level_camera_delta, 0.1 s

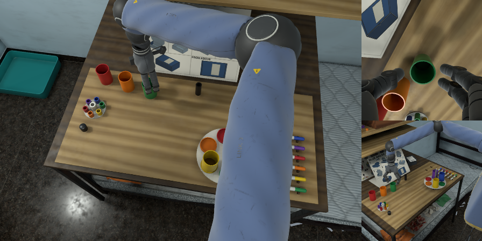R -142 908 631, 0 100 1, 34 1 -94, 68, tips 0 -46 176, 15 45 178, -15 44 178. Base. Camera 1797, -1 90 44, 100 1 0

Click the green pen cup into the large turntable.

R500520500500500500501i500500500m500500500 B500500500
